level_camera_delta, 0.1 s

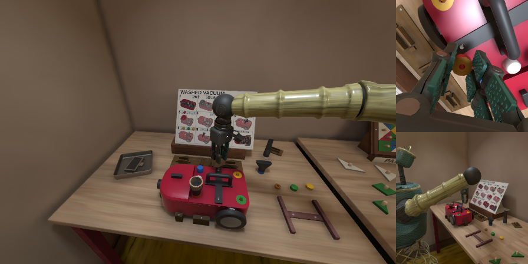R 93 412 471, 0 100 1, -80 0 -60, 25. Base. Camera 625, 0 52 85, 100 0 0

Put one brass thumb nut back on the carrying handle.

R502510498500501499490 B500500500
